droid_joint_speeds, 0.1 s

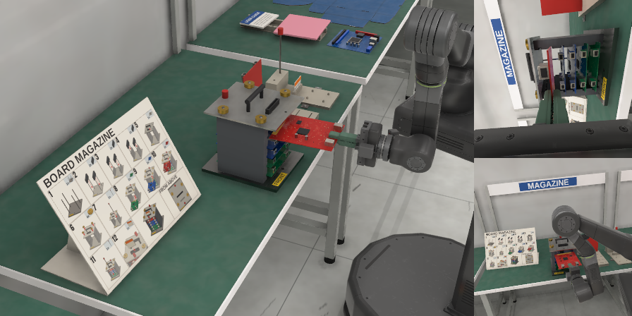R joints -101 71 121 -97 92 102, 198 398 948, 95 32 0, 0 0 -100, 1. Torso joints 537. Base. Camera -606 1737 1906, 54 -63 -55, -76 -65 0

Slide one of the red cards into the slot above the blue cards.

[0.08, -0.04, -0.16, 0.07, -0.05, -0.20, 1.00, 0.000, 0.000, 0.000, 0.00]
